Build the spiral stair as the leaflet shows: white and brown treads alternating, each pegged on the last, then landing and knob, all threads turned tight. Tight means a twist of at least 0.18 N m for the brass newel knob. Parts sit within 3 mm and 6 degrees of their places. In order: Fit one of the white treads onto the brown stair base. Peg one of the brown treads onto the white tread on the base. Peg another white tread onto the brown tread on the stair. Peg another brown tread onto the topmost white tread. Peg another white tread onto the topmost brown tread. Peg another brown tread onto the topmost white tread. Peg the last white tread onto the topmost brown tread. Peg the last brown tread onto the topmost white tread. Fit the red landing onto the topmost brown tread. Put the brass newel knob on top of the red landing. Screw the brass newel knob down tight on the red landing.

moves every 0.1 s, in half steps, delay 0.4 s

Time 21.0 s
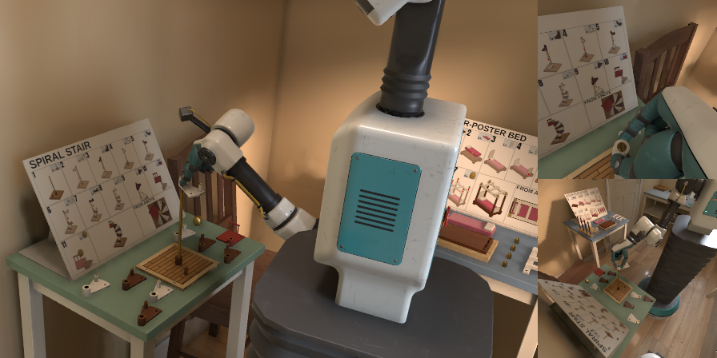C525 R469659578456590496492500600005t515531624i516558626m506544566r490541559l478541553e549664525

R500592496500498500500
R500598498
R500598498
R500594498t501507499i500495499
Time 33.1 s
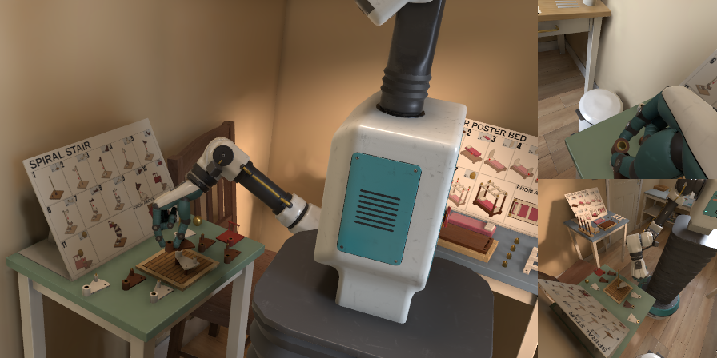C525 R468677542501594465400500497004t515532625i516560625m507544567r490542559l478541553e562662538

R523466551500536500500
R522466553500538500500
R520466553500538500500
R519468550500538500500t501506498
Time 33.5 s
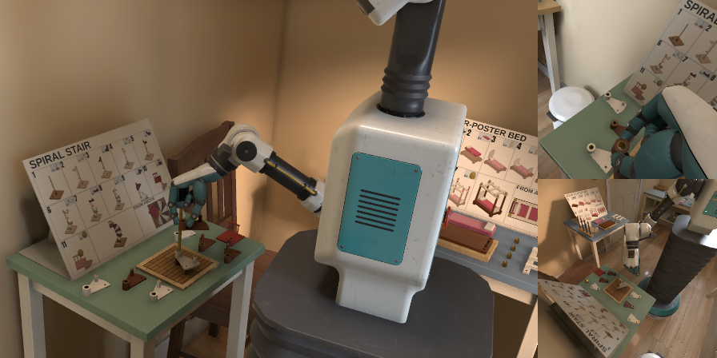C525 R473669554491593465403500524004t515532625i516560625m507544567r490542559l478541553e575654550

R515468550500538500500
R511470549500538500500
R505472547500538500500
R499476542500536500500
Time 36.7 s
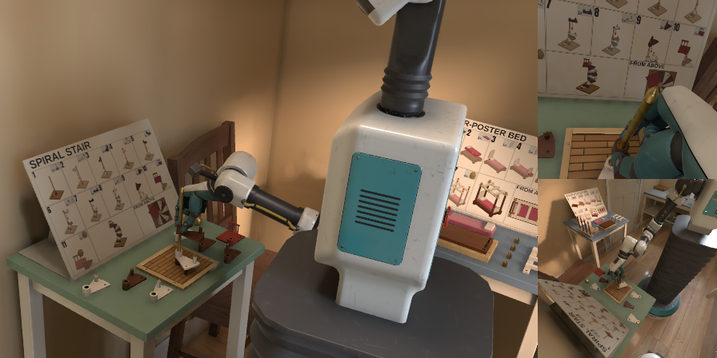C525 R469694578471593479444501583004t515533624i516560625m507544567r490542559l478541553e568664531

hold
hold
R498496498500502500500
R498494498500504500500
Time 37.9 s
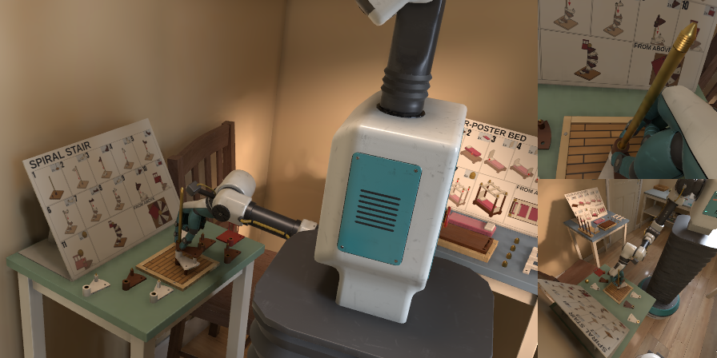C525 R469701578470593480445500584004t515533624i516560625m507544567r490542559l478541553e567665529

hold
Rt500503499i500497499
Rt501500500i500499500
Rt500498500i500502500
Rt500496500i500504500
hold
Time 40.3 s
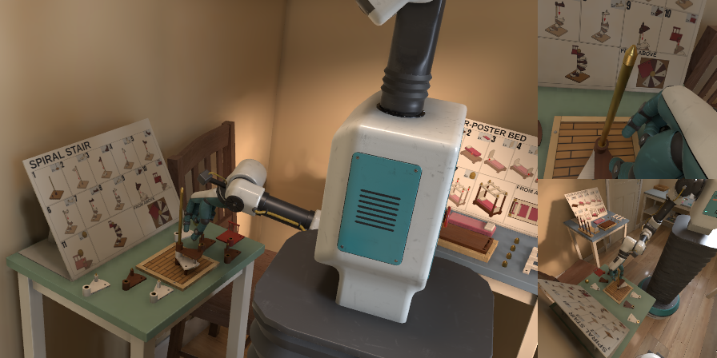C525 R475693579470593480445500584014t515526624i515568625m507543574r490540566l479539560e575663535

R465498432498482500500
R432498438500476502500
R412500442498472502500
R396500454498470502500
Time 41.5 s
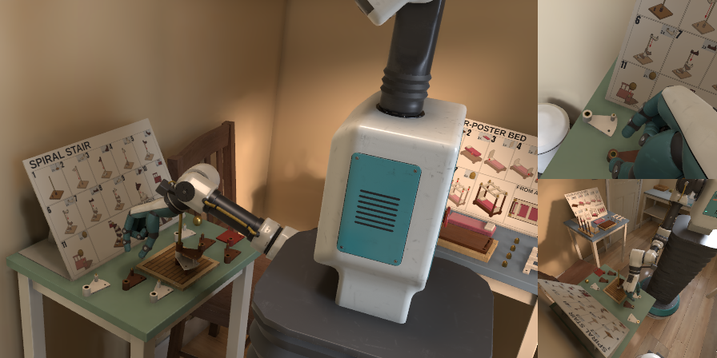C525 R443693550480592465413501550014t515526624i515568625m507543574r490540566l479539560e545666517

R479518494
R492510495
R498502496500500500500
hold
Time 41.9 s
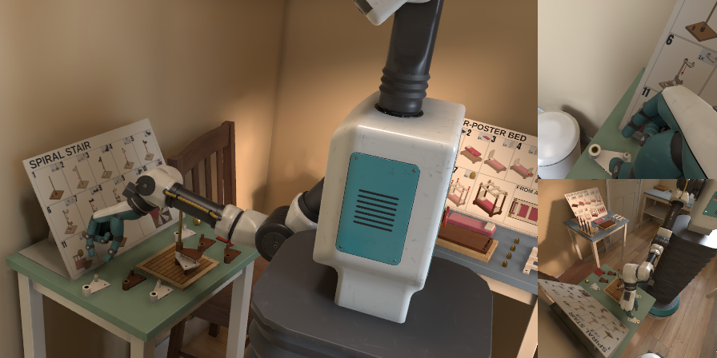C525 R425698550485591462408500538014t515526624i515568625m507543574r490540566l479539560e526657520

hold
R502496498
R501502494
R498516486
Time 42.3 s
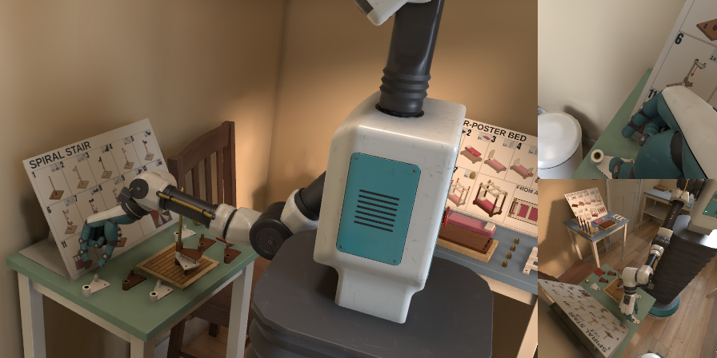C525 R423700549485591461407500537014t515526624i515568625m507543574r490540566l479539560e523655520

R495530475
R491540471
R491544473
R494542481
R499532490
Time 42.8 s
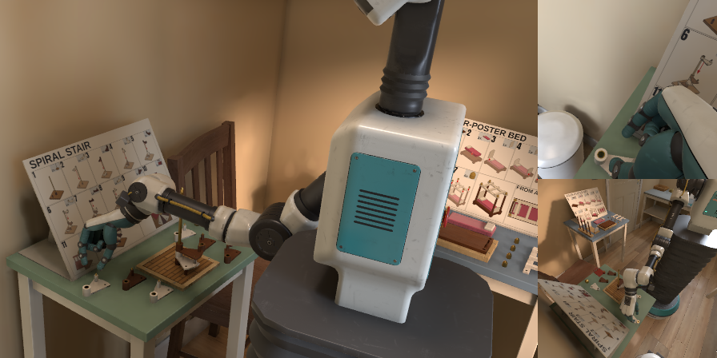C525 R422703547485591461407500537014t515526624i515568625m507543574r490540566l479539560e523655520

R500522496
R500512496
hold
hold
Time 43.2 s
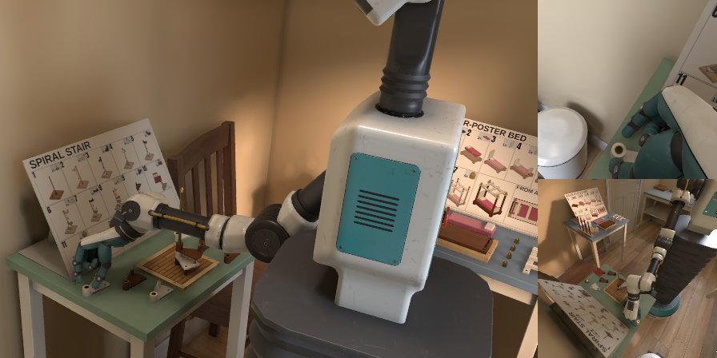C525 R421713543485591461407500537014t515526624i515568625m507543574r490540566l479539560e521654517

hold
Rt500505500i500495500
hold
Ri501494500
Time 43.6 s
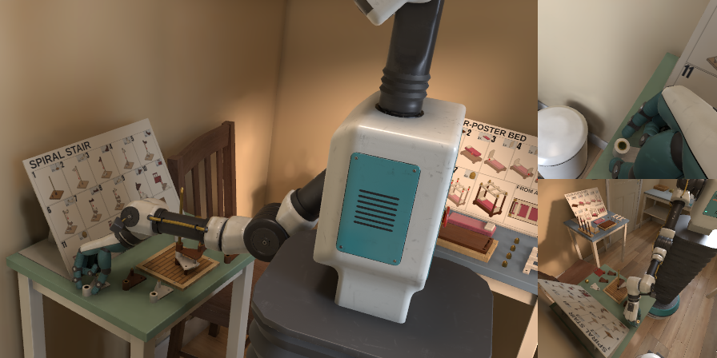C525 R421715542485591461407500537014t515526624i515568625m507543574r490540566l479539560e520654517

Rt500504500i501494500
Ri501494500
Rt500499500i500498500
Rt500504499i500495498m500500499r500500499l500500499
Rt500506498m500500497r500500497l500500497
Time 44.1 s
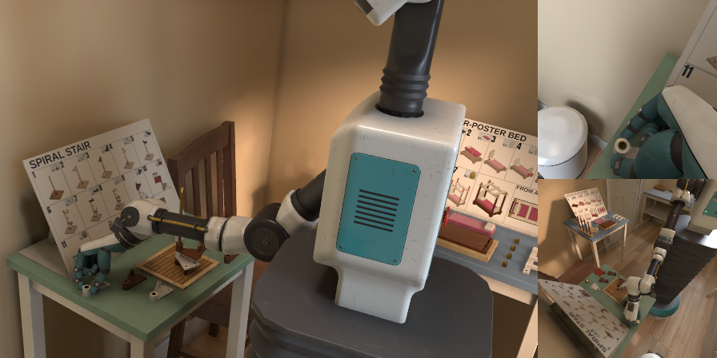C525 R421715542485591461407500537006t515531624i516561626m507543574r490540566l479539560e520654517

Rt501508498i501494498
Rm500500497r500500497l501500497
Rm500500497r500500497
Rt500506499m500500497l500501498
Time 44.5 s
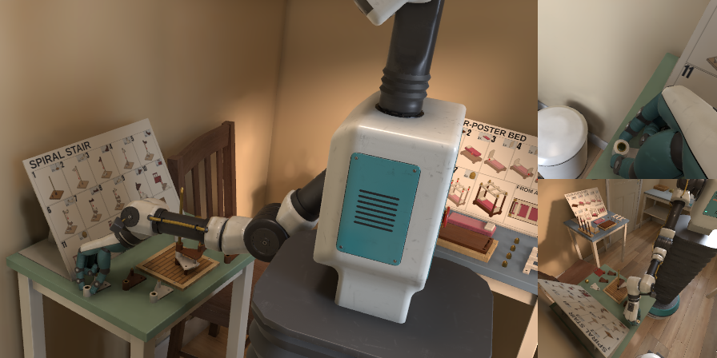C525 R421715542485591461407500537005t515531624i516559625m507543573r490540565l479539559e520654517

hold
Rm500501498r499501498l500501498
hold
R502484498
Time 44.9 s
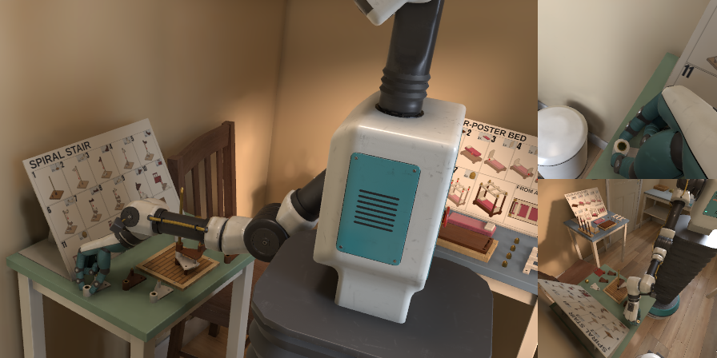C525 R421715542485591461407500537004t515532624i516559625m507544569r491540561l479540555e520654517

R502462498
R508436499
R518414502500506500500
R535404508500512500500
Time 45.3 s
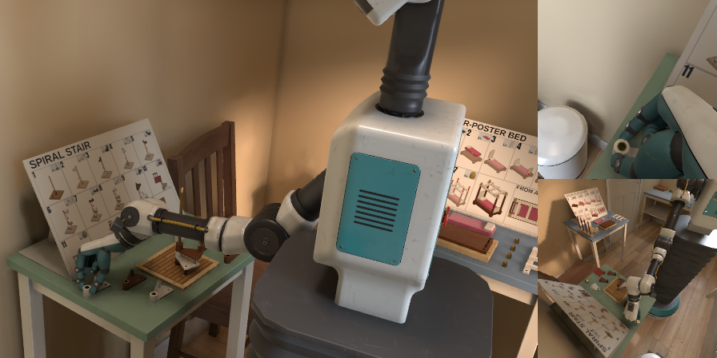C525 R421714542485591461407500537005t515532624i516559625m507545567r490541559l478541553e521654517

R551402514500520500500
R564410519500524500500
R574414522500528500500
R580418525500532500500
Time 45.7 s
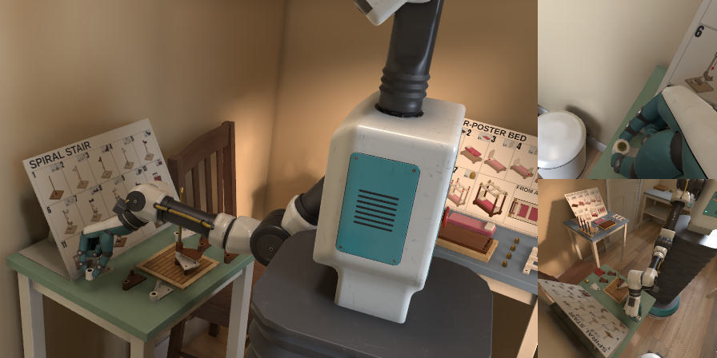C525 R424698544483591462409500541005t515532624i516559625m507545567r490541559l478541553e526658515

R582422527500532500500
R583428529500532498500
R583432533500534498500
R584436539498534498500
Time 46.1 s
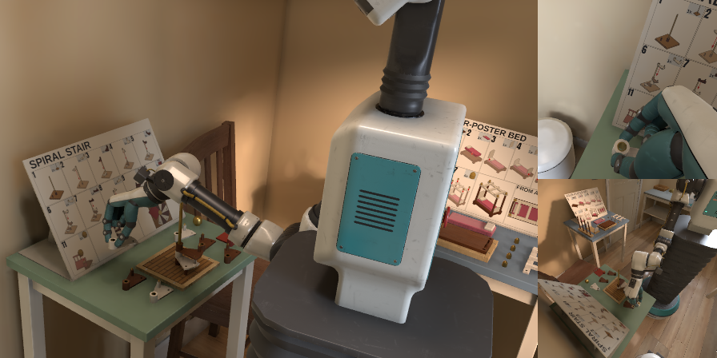C525 R439681549475591467419499558005t515532624i516559625m507545567r490541559l478541553e537663513

R584440545498534500500
R583444551500534500500
R578450559500534498500
R568458562500532498500
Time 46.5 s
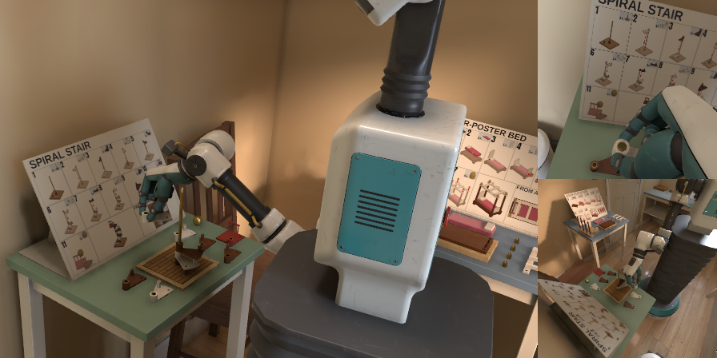C525 R456667556468591473435500576005t515532624i516559625m507545567r490541559l478541553e547666517

R554468562500528500500
R533480552500524500500
R512490540500520498500
R493496525500514498500
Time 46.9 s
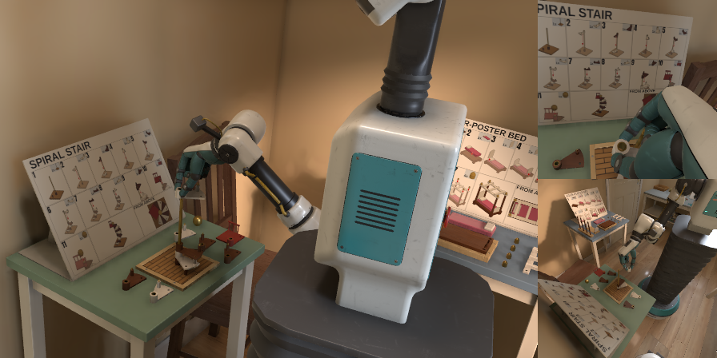C525 R472657569463591482456500590005t515532624i516559625m507545567r490541559l478541553e561663534

R479500512502510500500
R478502502
R488500497500502500500t501507498r500501500
R498498498
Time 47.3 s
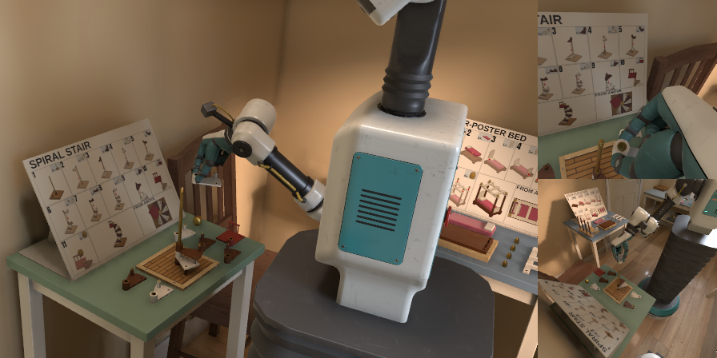C525 R476654578461591487468500595005t515532624i516559625m507545567r490541559l478541553e566659543

hold
hold
R490500495
R479506492502498500500
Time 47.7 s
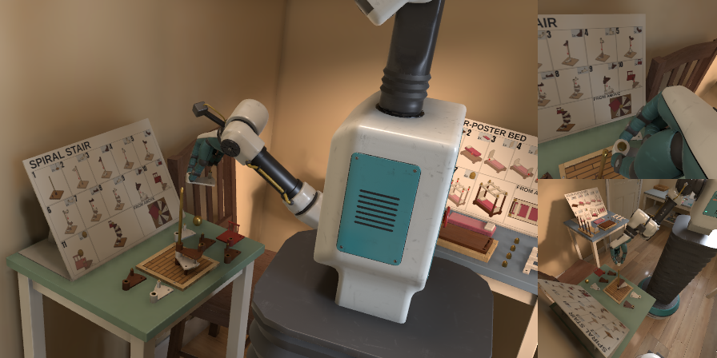C525 R473655579460591488472500596005t515532624i516560626m507545567r490542559l478541553e560660540

R475510491
R481514492500498500500
R489518495
R496522498
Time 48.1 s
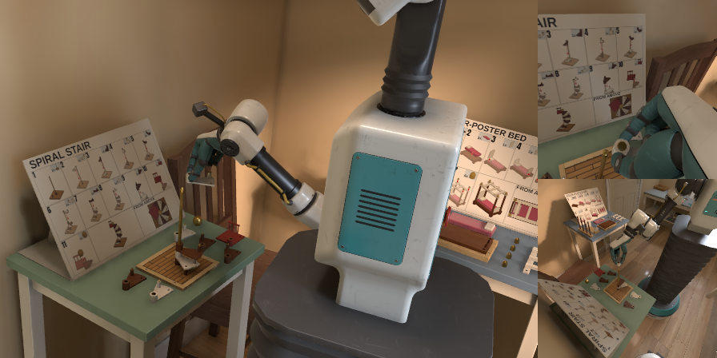C525 R472655579460591488471500596005t515532624i516560626m507545567r490542559l478541553e559661539

R500532498
R502544498
R500566498
R500584498
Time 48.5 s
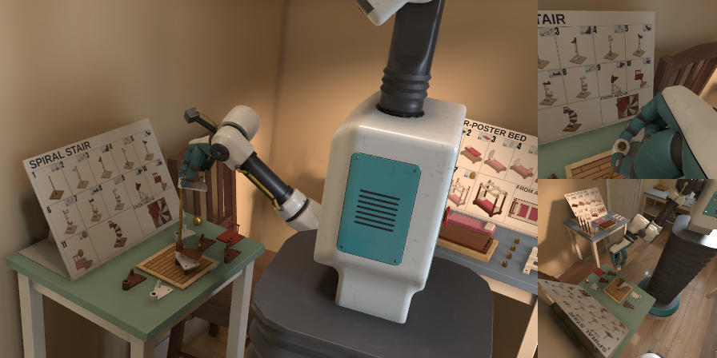C525 R469660578460591488470500595005t515532624i516560626m507545567r490542559l478541553e556663534

R500594498
R500594498
R500582498
R500564498
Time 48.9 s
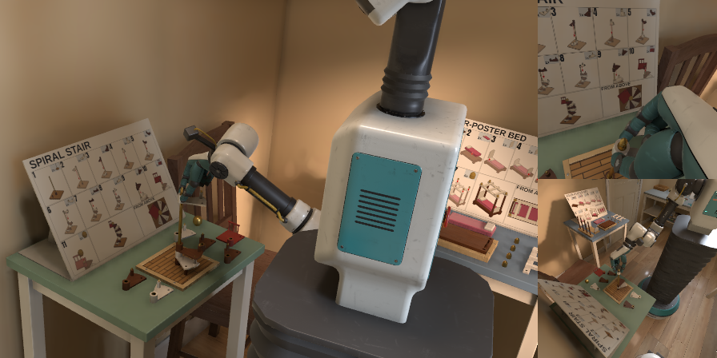C525 R469671578460591488470500595005t515532624i516560626m507545567r490542559l478541553e560664531

R500544496
R500528498
R500512498500498500500
hold
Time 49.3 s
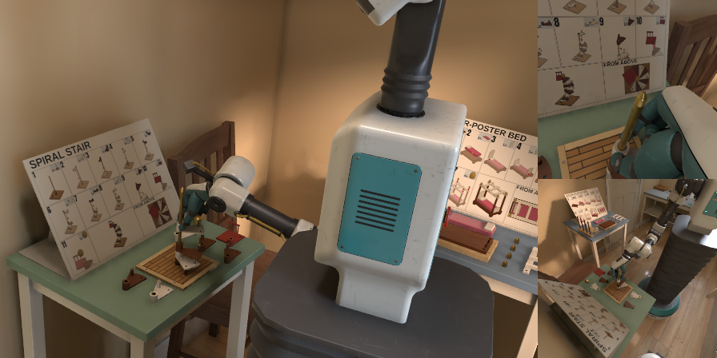C525 R469691578460591488470500595005t515532624i516560626m507545567r490542559l478541553e565667524

hold
hold
hold
R498496498
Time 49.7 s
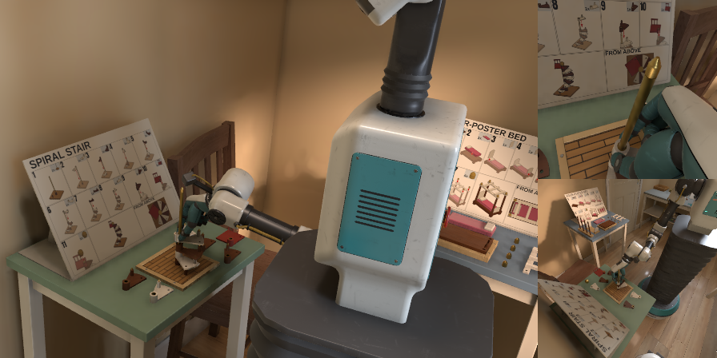C525 R469696578460591487469500595005t515532624i516560626m507545567r490542559l478541553e566667523

R498498498
R498500498
R500504498
R500506498
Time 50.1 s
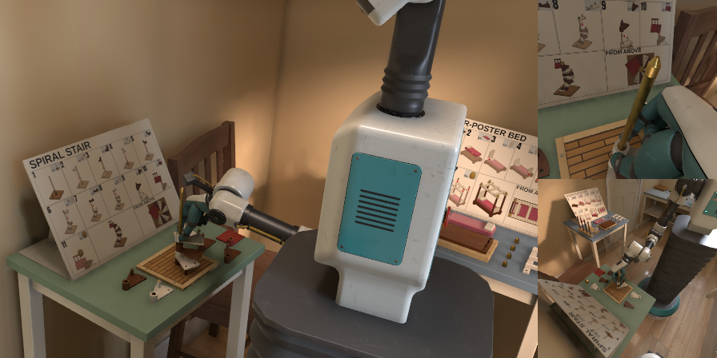C525 R469695578460591487469500595005t515532624i516560626m507545567r490542559l478541553e566667523

R500506498
R500504498
R500504498
hold
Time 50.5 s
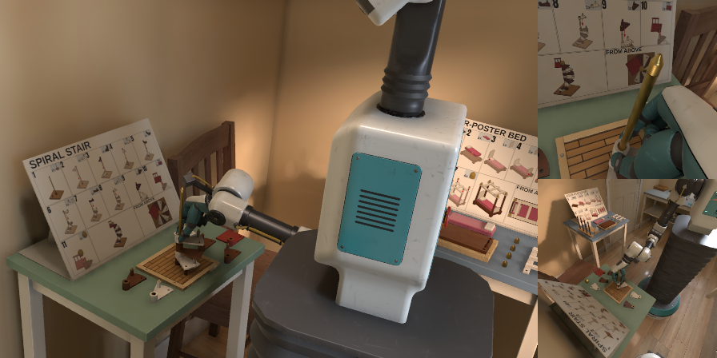C525 R469697578460591487469500595005t515532624i516560626m507545567r490542559l478541553e566667523

hold
Rt501505499i501496499
Rt500501500i500498500
Rt500499500i500501500
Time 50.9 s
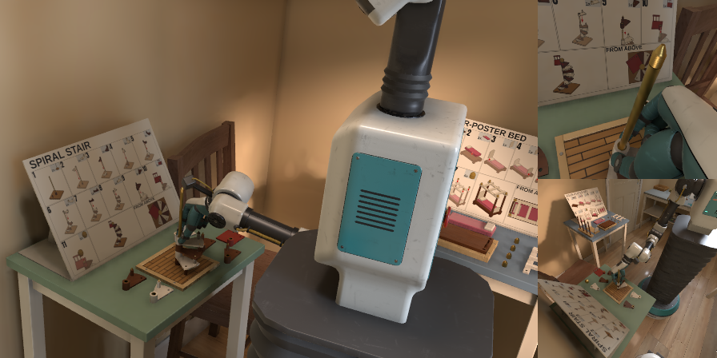C525 R469698578460591487469500595005t516532624i516560626m507545567r490542559l478541553e566667522

Rt500497500i500503500
Rt500496500i500504500
hold
Rt500499500i499503500m500500502r500500502l500500502
Rr500500503
Rr500501503
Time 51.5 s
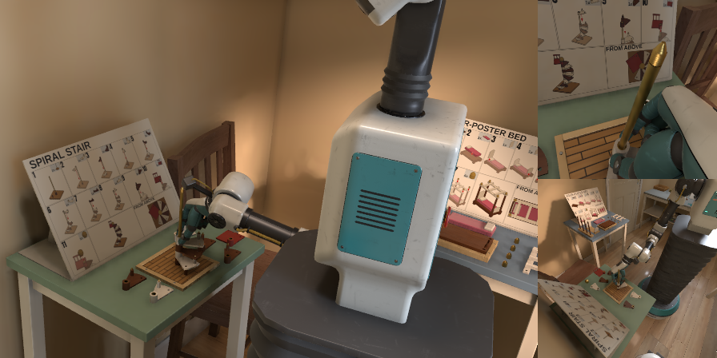C525 R469698578460591487469500595009t516529624i516563626m507545567r490542559l478541553e566667522

Rm499500502r500500502l500500502
Rr500500502
Rm500500502r500500502l500500502
Rt499500500m500500502r500500502
Rm500500502r500499501
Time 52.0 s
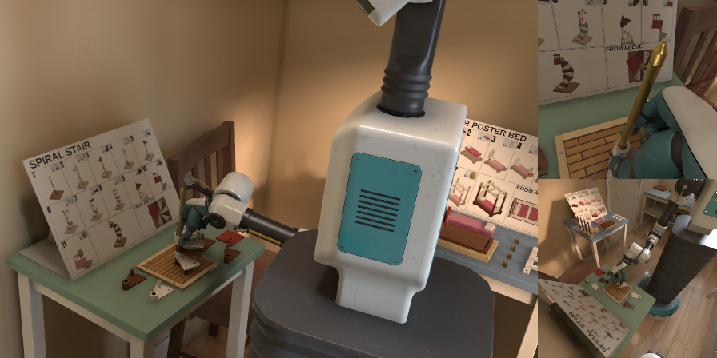C525 R469698578460591487469500595012t516528624i515566626m506544569r490542563l478541556e566667522

Rm500500502r500499501l500499501
Rm500500502
R506488501t500498500i500501500r500499501
R518472504m500500501l501500501
R529458511500498500500m500499501
R536448518500494500500l501500501
R537454526500486500500
R529466531500476502500l500499500
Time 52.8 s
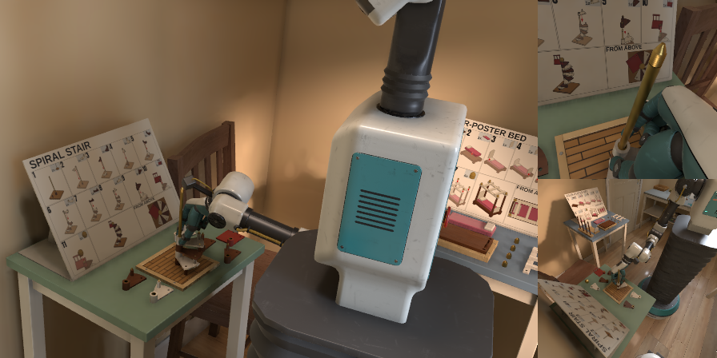C525 R469697578460591487469500595012t515528624i515566626m506544573r490541565l478540558e566667523

R520480538500468502500
R514490542500462502500
R510498541498460500500
R506502541498462500500
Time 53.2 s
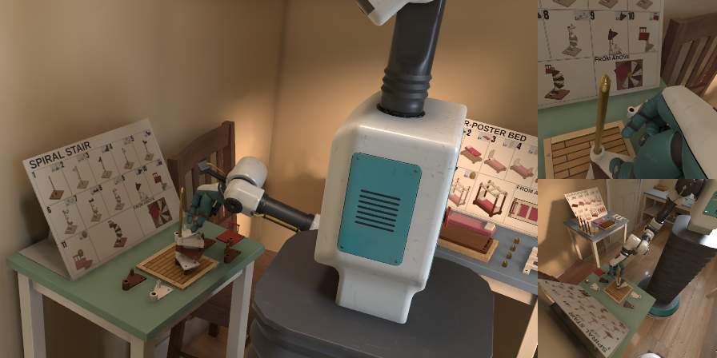C525 R476688582461591486465500594014t515526624i515567626m506543574r490540566l479540559e576663533

R506504541498462502500
R504506539500460502500
R504508541500460502500
R502510538498462502500
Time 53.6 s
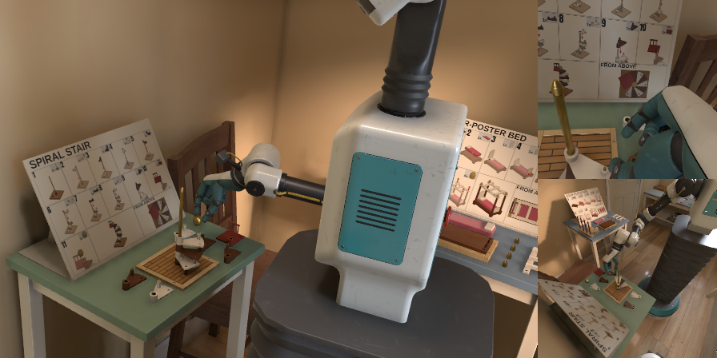C525 R480687590465590475442500581014t515526624i515567626m506543574r490540566l478539559e587649553

R502512538498462500500
R500514534500460500500
R499516532500460502500
R499520528498460502500
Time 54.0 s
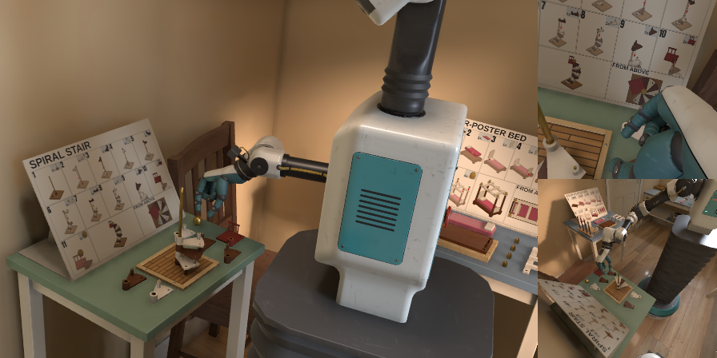C525 R481689600474590465419500559014t515526624i515567626m506543574r490540566l478539559e584639565

R500524522498462500500
R499530512500468500500
R498532500500478500500
R499528492500486500500
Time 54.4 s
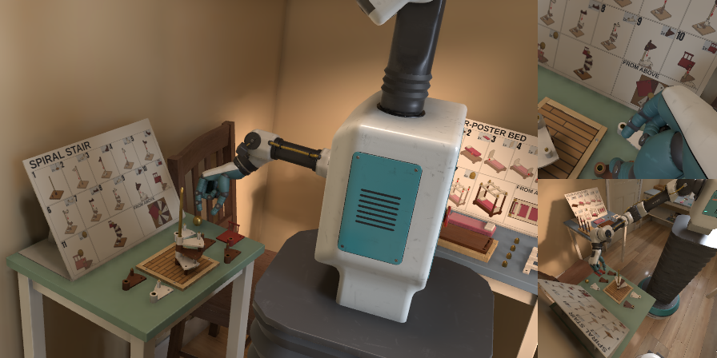C525 R482692607483589458408500538014t515526624i515567626m506543574r490540566l478539559e574638567

R501518490500492500500
hold
hold
hold
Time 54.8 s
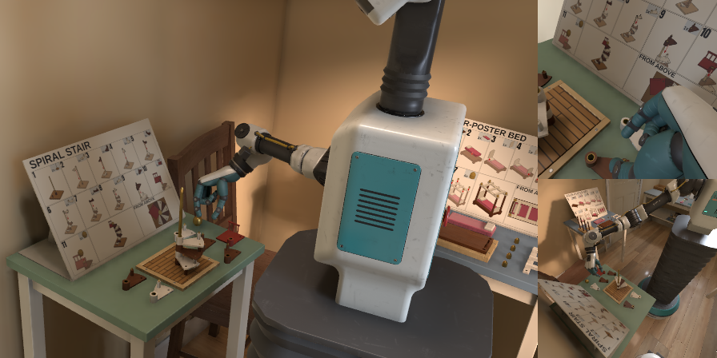C525 R481699610492588454401500516014t515526624i515567626m506543574r490540566l478539559e555638567

hold
hold
R502494496
R504494496
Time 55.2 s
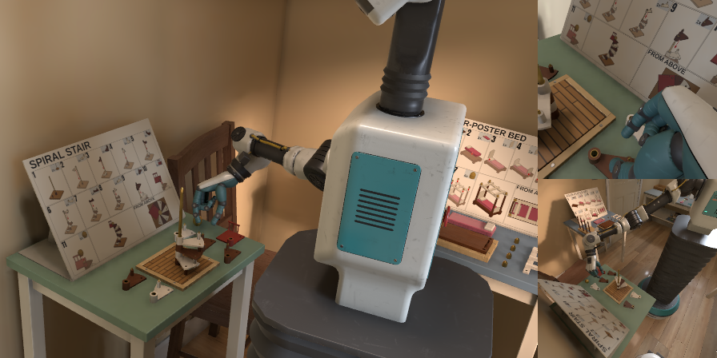C525 R481701609494588454401500513014t515526624i515567626m506543574r490540566l478539559e551637567

hold
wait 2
R500506484
R497518472
R496532459
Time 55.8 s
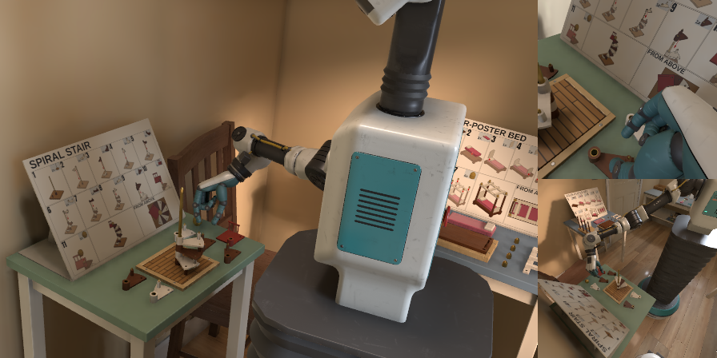C525 R482701609494588454401500513014t515526624i515567626m506543574r490540566l478539559e552637567

R495538457500502500500
R496540465
R498536480
R501528490
R501518494
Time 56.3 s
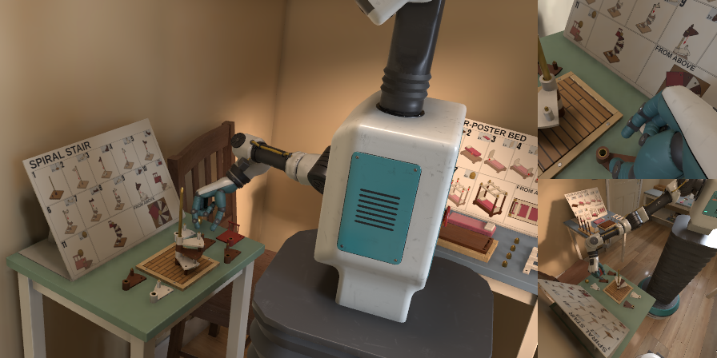C525 R481705605494588454401500513014t515526624i515567626m506543574r490540566l478539559e554640565

hold
hold
hold
Rt500505500i500493500
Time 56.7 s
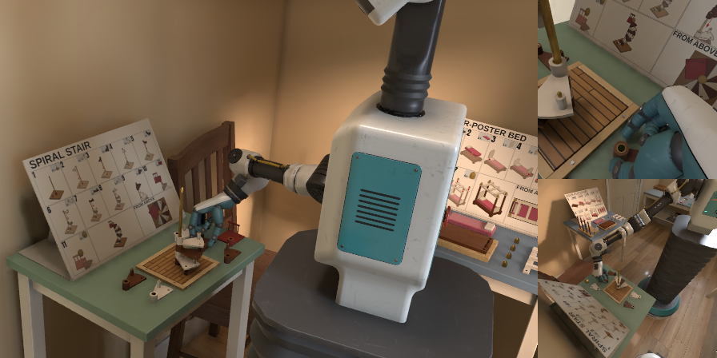C525 R480714600494588453401500514014t515526624i515567626m506543574r490540566l478539559e552643561

hold
Rt500505500i501492499
Rt500504500i501492499
Rt500501499i500497499
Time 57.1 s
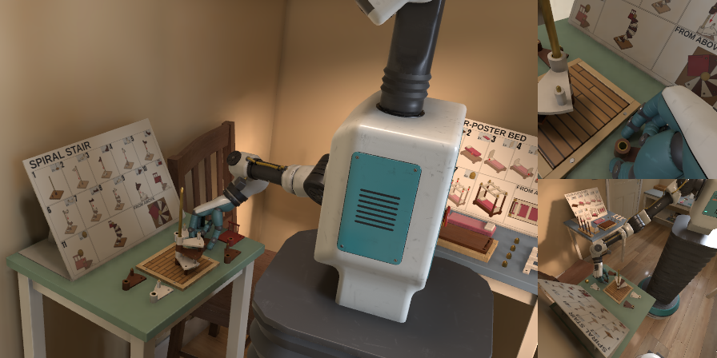C525 R480715600494588454401500514012t515527624i515565626m506543574r490540566l478539559e552644561

Rt501506498i501494498m500500498r500500499l501501499
Rt501507498m500500497r500500497l501500497
Rm500500497l501500497
Rm500500497r500500497
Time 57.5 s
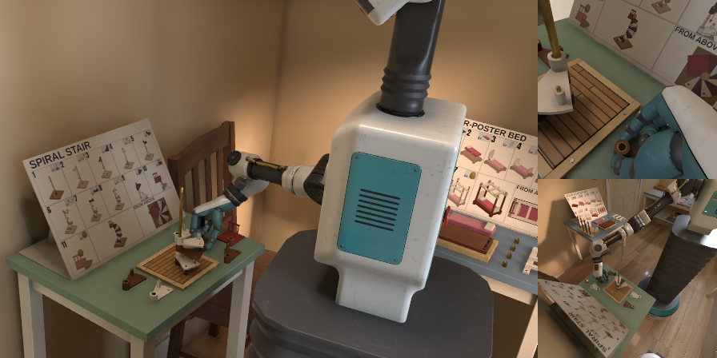C525 R480715600494588454401500514005t515530625i516559626m506543574r490540566l478539559e552644561

Rm500500497r500500497l500501498
Rm500500497
R500492496
R502476498m500501498r500501498l500501498
R502452498
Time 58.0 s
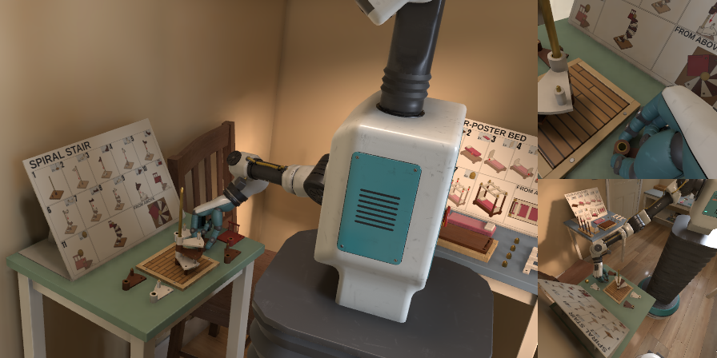C525 R480715600494588454401500514005t515531624i516558626m506543570r490540562l479539556e552644561

R500426496500504500500
R499408492500510500500
R496396483500520500500
R492394477500528500500
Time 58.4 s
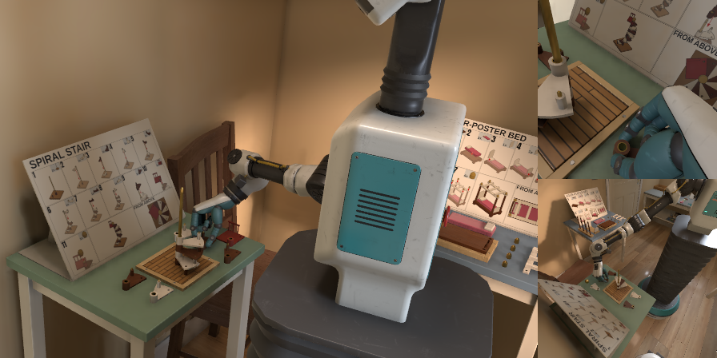C525 R480711600493588454401500514005t515531624i516558626m507544567r490541559l479541553e555644562

R487396472500532500500
R485400470500534500500
R483404468498536500500
R484406464498538502500
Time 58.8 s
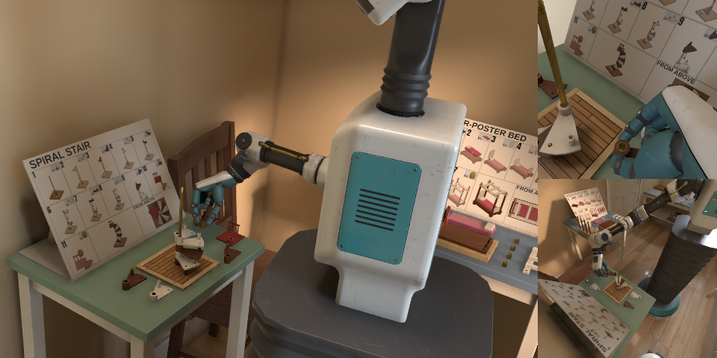C525 R480694598489589455403500524005t515531624i516559626m507545567r490541559l479541553e568642565

R484410462498536502500
R486416460498534502500
R488430460498528500500
R490448461498520500500
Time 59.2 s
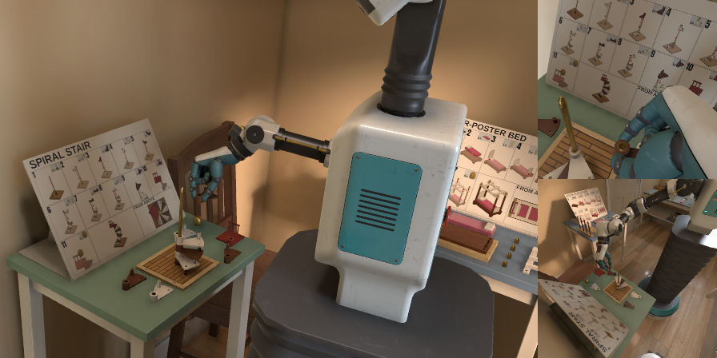C525 R476671592477589460414500550005t515531624i516559626m507545567r490541559l479541553e584632570

R490466467500510500500
R489482475500504500500
R492494485
hold
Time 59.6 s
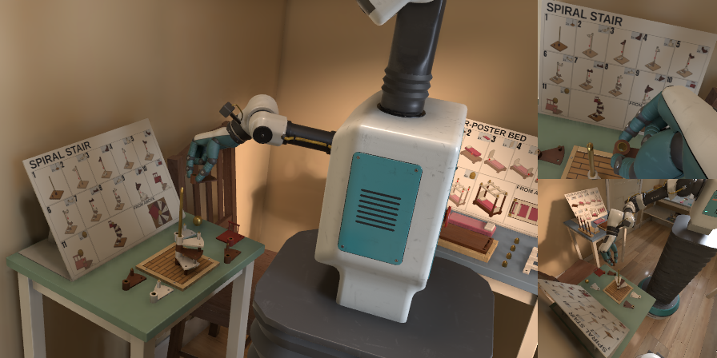C525 R474658585470589465424500565005t515531624i516559626m507545567r490541559l479541553e586628572

hold
hold
hold
R498498498
